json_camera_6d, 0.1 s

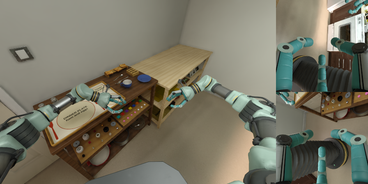R 212 60 701, -83 48 28, 54 60 59, 43, tips 0 -30 146, 26 15 147, -26 15 147. L -103 83 671, 83 34 43, 54 -69 -49, 44, tips 0 30 147, 25 -15 146, -26 -15 147. Base. Head -15 40. Camera 651, 0 -76 -65
{"right": {"position": [0.212, 0.060, 0.701], "rotation": [-0.112, -0.643, 0.757, 0.545, 0.598, 0.588], "gripper": 0.043, "thumb": [0.000, -0.030, 0.146], "index": [0.026, 0.015, 0.147], "middle": [-0.026, 0.015, 0.147]}, "left": {"position": [-0.103, 0.083, 0.671], "rotation": [-0.131, -0.639, 0.758, 0.538, -0.688, -0.487], "gripper": 0.044, "thumb": [0.000, 0.030, 0.147], "index": [0.025, -0.015, 0.146], "middle": [-0.026, -0.015, 0.147]}, "base": [0.000, 0.000, 0.000], "head": [-0.270, 0.698]}

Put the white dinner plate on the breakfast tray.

{"right": {"position": [0.212, 0.060, 0.700], "rotation": [-0.112, -0.643, 0.757, 0.543, 0.599, 0.589], "gripper": 0.044, "thumb": [0.000, -0.030, 0.146], "index": [0.025, 0.014, 0.147], "middle": [-0.026, 0.015, 0.147]}, "left": {"position": [-0.102, 0.083, 0.671], "rotation": [-0.132, -0.638, 0.758, 0.538, -0.688, -0.486], "gripper": 0.044, "thumb": [0.000, 0.030, 0.147], "index": [0.026, -0.015, 0.146], "middle": [-0.026, -0.015, 0.146]}, "base": [-0.023, -0.014, -0.092], "head": [-0.270, 0.696]}
